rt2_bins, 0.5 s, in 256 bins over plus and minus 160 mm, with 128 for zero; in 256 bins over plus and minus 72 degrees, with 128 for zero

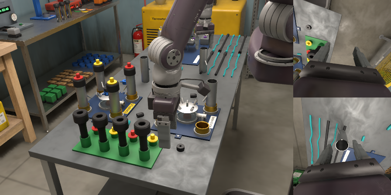R 408 -445 152, 0 0 -100, 89 45 0, 64. L 305 471 231, 0 0 -100, -11 99 0, 74. Base. Camera 102 1049 681, 36 -80 -48, -92 -38 -6

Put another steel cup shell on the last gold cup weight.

0 128 128 105 127 127 128 153 128 128 128 128 128 128 54 128 128 128
